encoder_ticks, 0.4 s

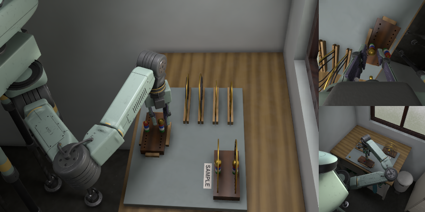R joints 36 96 -76 123 -77 98 -41, 578 170 107, 0 0 -100, -77 -63 0, 28. Torso joints 556. Base. Camera 1046 -574 1126, -36 57 -74, 90 43 -10
2462,3137,1184,3451,1166,3167,1584,28,556,0,0,2048

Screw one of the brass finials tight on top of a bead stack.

2462,3136,1185,3451,1166,3167,1579,9,556,0,0,2048
